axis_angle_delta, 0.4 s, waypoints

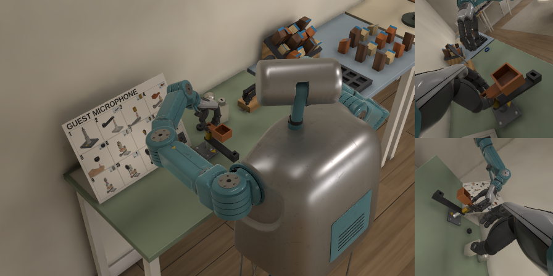R 462 -284 173, 38 17 -91, 43 84 34, 50, tips 15 14 124, 24 79 125, 7 79 126. L 518 -111 127, -9 -1 -100, -1 100 -1, 20, tips 15 -29 124, 23 -65 125, 6 -65 125. Base. Camera -507 873 1379, 53 -50 -68, -69 -72 0

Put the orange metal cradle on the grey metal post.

right position: 0.0 0.0 0.0; gripper: 5.0; thumb: 0.0 0.0 0.1; index: 0.0 0.1 0.1; middle: 0.0 0.1 0.0
left position: 0.0 0.0 -1.0; gripper: 0.6; thumb: 0.2 -2.3 -0.8; index: -0.1 1.1 -0.3; middle: -0.1 1.2 -0.5
